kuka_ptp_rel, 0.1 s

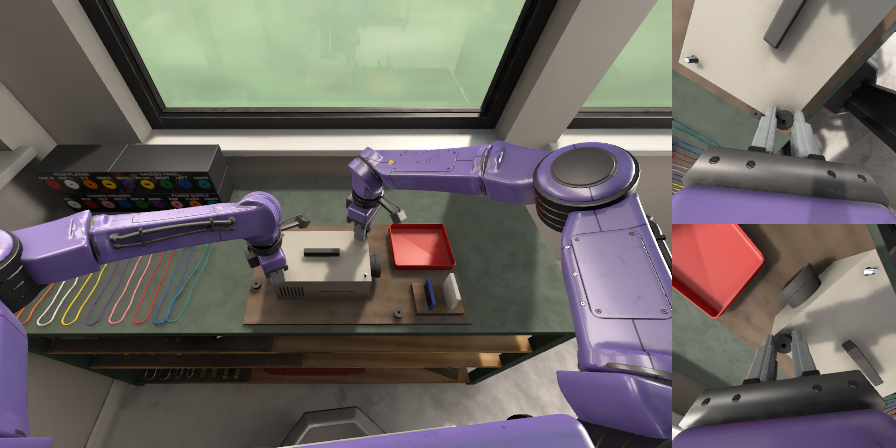R joints 103 22 54 79 89 75 156, 566 -122 130, 0 0 -100, -79 61 0, 24. L joints 92 35 72 104 -67 -88 -155, 465 100 129, 0 0 -100, -94 -34 0, 24. Torso joints 817. Base. Head -6 52. Camera 125 -7 727, 62 -6 -78, -10 -100 0

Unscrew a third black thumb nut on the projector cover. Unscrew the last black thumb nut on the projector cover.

R: GRIP(14.8)
L: GRIP(14.8)
